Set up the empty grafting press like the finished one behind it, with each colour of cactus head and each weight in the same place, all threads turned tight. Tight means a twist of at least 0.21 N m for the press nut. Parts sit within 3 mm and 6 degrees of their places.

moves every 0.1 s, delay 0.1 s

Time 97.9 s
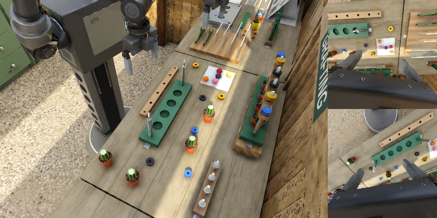C551 R481632405500600500567500574110e421534389 L552631473500600500567500574110e541550535

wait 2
L500499501
L502498503499501501500
L503497505498502501500e497500510
L504495506497502501500e494499514
L504494508496502502500e493499517
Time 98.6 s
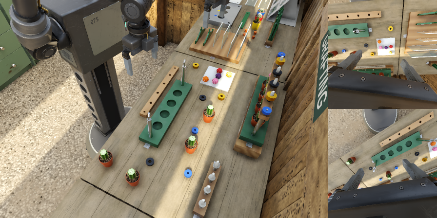C551 R481632405500600500567500574110e421534389 L553630474499600498569502573110e540550538

L505493510494503502500e493501521
L506493512493504502500e492502524
L506492513492505503500e491503526
L507491514491506503500e491505529
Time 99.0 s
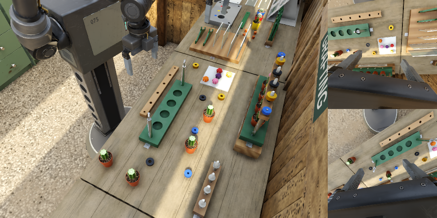C551 R481632405500600500567500574110e421534389 L555627479496599489572511569110e536550549

L507491515490507503500e490508531
L506491516488508502500e489511533
L506492516486509502500e488513535
L506492516484511502500e489516536
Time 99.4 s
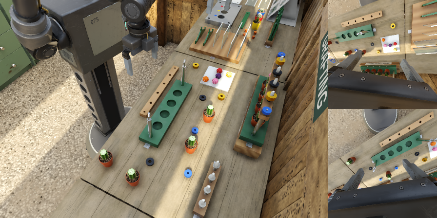C551 R481632405500600500567500574110e421534389 L558623485490596474578524558110e532555563

L506493516483512501500e490521536
L506494515481513499500e490525536
L504495514480514498500e491528534
L503496512478516497500e493531532
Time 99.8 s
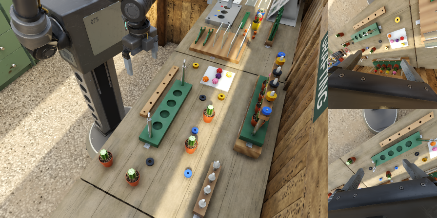C551 R481632405500600500567500574110e421534389 L561621492483586453586536535110e527565578

L503497510477517496500e496534529
L502498507475518495500e498538527
L502499504474518493500e501541523
L501500502474519491500e504541518
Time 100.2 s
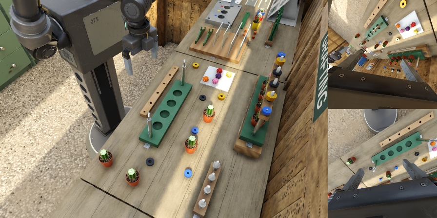C551 R481632405500600500567500574110e421534389 L561619495473567431593536498110e526581589

L500500499473519489500
L499501495472519487500
L497501492471519486500e511540505
L496500489471519485500e515539499
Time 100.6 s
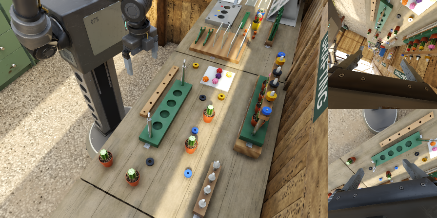C551 R481632405500600500567500574110e421534389 L561620495461542418592511462110e530598593

L496499487472518484500e518537494
L495499485472518483500e520532489
L494498483472517483500e521527486
L493498482472517482500e522523481
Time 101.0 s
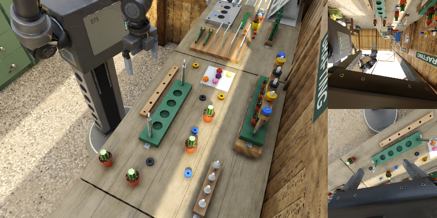C551 R481632405500600500567500574110e421534389 L560619489446519418576470443110e538611589

L492497481473516482500e523517480
L491497481474515482500
L490496482474515482500
L490495483475514482500e520506477
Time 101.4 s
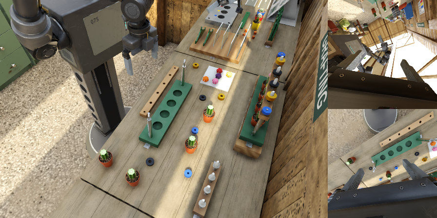C551 R481632405500600500567500574110e421534389 L556618481431505428550431447110e548617580

Re501500500 L490495484477513483500e519497477
L490494485478512483500e516491479
L490494487479512483500e515490477
L491495489481512484500e513488477
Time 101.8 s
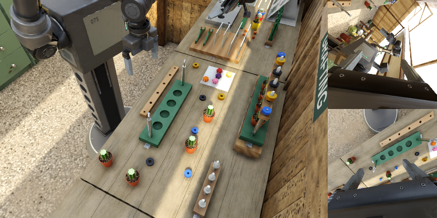C551 R481632405500600500567500574110e421534389 L552616475419503441520407468110e555615571

L492496491483511486500e512487479
L493495492483510486500e509486483
L494496494485509487500e507485485
L495496495487508488500e506484486
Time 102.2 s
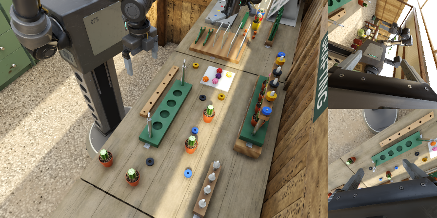C551 R481632405500600500567500574110e421534389 L549614471412507454496400492110e559609563

L495496496488507490500e504484488
L496496497489506491500e503485490
L497497499491506492500e502487491
L498498499493505493500
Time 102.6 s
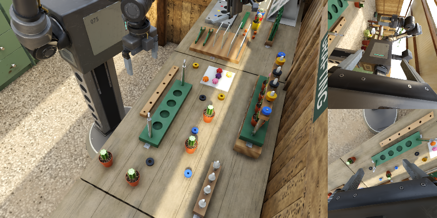C551 R481632405500600500567500574110e421534389 L548612470409514461481402509110e561603559

L498498499494504494500
L499498500495503495500
L499498500497502497500
L500499500498501498500
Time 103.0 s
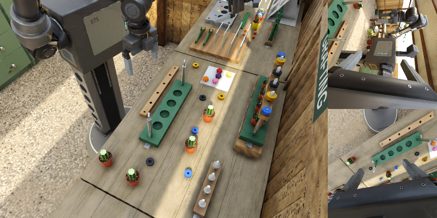C551 R481632405500600500567500574110e421534389 L547612469408518465474405519110e561600557

L500500500
hold
hold
L499500499
L500500495
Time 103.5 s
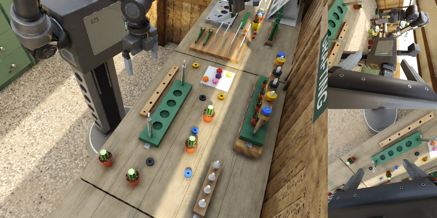C551 R481632405500600500567500574110e421534389 L547612469408519465473406520110e561599557

L501501486501499499500
L501502475502498497500
L501505465502497494500e506483476
L501509456502497492500
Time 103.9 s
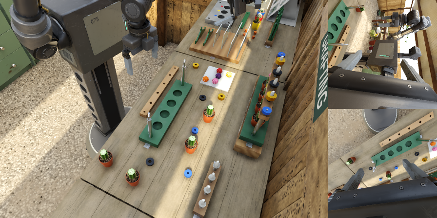C551 R481632405500600500567500574110e421534389 L548613460410523463469407517110e563595550

L501514450503496488500
L501519446504496485500e503472454
L501524445504496481500e500472449
L502530446505498477500e497471445
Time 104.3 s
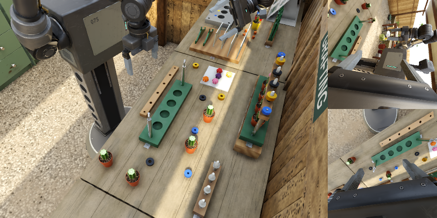C551 R481632405500600500567500574110e421534389 L548620438418542461450414511110e565585531

L503534449505500472500e491469440
L505535456506502469500e486471440
L508534463507505467500e481473440
L510530472508508467500e478475442
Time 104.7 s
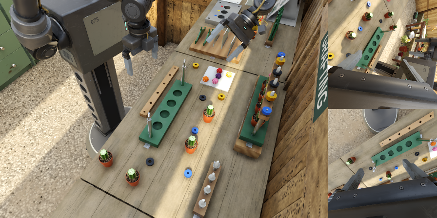C551 R481632405500600500567500574110e421534389 L551635420442575468420441507110e560573506

L512526480509510467500e475478444
L513520486510511469500e473482449
L512513491510512472500e472486455
L511507495510512475500e474489461
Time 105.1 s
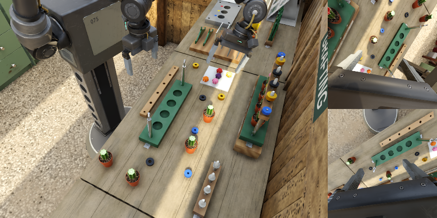C551 R481632405500600500567500574110e421534389 L556644413476596487404478516110e550566484

L509502498509510480500e477492469
L506500499507508485500e482494476
L504499500505506489500e487497484
L503499501503503494500
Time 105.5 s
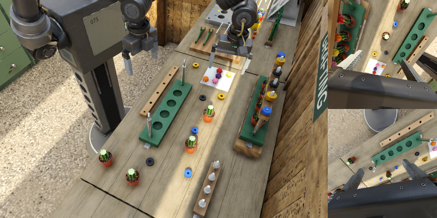C551 R481632405500600500567500574110e421534389 L559644412498600499404499527110e542563474

L501500501
hold
hold
B500500503
B500500514
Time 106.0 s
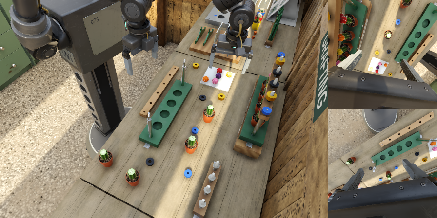C551 R481632405500600500567500574110e421534389 L559644412500600500404500527110e542563474

B500500527
L501500502500500500500 B500500532
B500500523
hold
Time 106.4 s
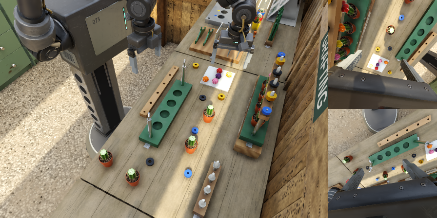C551 R486632409500600500562500579110e428534389 L564644423500600500402500520110e542563483

L498499497
hold
L499500498
hold
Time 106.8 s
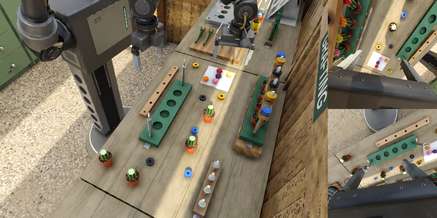C551 R486632409500600500561500579110e428534389 L563644423500600500402500520110e542563483

hold
hold
hold
hold
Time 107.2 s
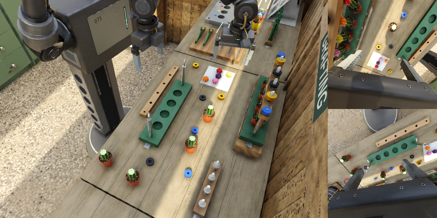C551 R487632410500600500561500579110e428534389 L564644424500600500402500520110e542563483

R501501499500501500460
R503504497500503500460e506506491
R508511491500509500460e513512483
R514518484500515500468
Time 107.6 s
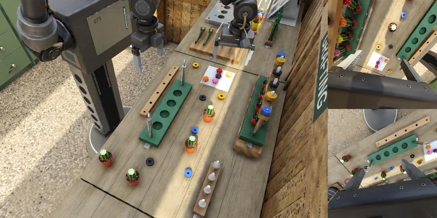C551 R487633409500600500564500577091e431536386 L564644424500600500402500520110e542563483

R519526477500521500500
R523531473500526500500
R525533471500528500500
R526534471500529500500e528533476
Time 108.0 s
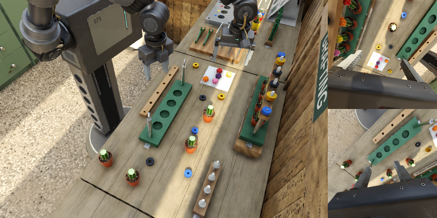C551 R496644399500600500585500553066e442545379 L564644423500600500402500520110e542563483

R525534470499529499500e527537474
R525535470499529499500e525541473
R525535470500529499500e524540478
R526535470500529500500e522538483
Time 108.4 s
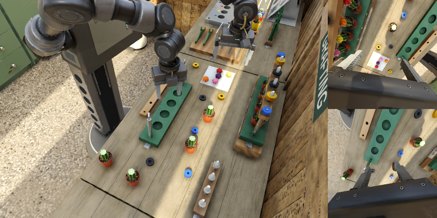C551 R506659387500600500599500513066e453562369 L564644423500600500402500520110e542563483

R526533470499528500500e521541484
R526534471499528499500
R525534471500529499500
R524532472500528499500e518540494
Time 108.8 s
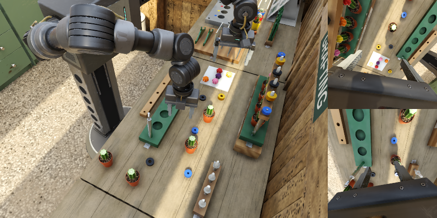C551 R517673374500600500596500472066e461579364 L564644423500600500402500520110e542563483

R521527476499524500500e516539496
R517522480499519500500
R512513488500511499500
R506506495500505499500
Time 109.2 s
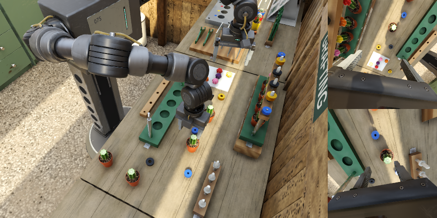C551 R525684365499600500582501443066e467592363 L564644423500600500402500520110e542563483

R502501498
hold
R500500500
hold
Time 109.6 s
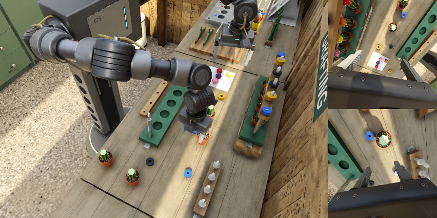C551 R526685364500600500581500441066e467592363 L564644423500600500402500520110e542563483

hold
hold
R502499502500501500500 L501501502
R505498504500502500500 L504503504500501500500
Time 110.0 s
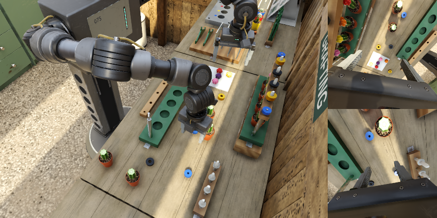C551 R526685364500600500581500441066e468592363 L564644424500600500402500520110e542563483

R513495510500503500500 L510508510500502500500
R522493516500505500500 L517514516500504500500
R532494523500507500500 L525521524500505500500e520515517
R538498526499509500500 L531525529500506500500e523519521
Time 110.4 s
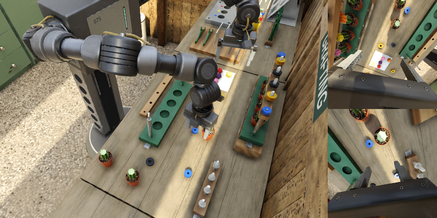C551 R535683370500600501576500435066e474594372 L570649430500600500403500525110e547566488

R536503525499508500500 L534527531500507500500e523522523
R528507521500506500500 L533526531500507500500e521522522
R516506512500504500500 L526522526500506500500
R508504505 L520517519500505499500
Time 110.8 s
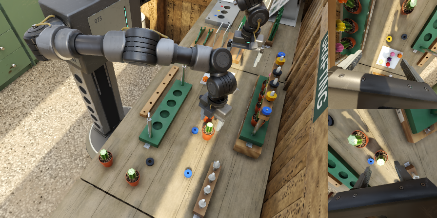C551 R547685379499600500570501428066e484603390 L584660442499600500406499534110e555575497

R502501500500501499500 L512510511500503499500
L506505506
hold
R500500500
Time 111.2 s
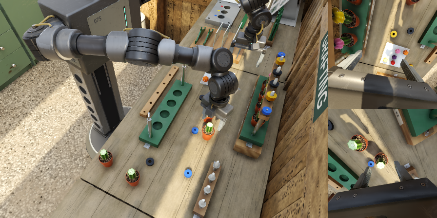C551 R547685379500600500569500428066e484603391 L587663446500600500407500536110e557577499

hold
hold
hold
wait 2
R499503501
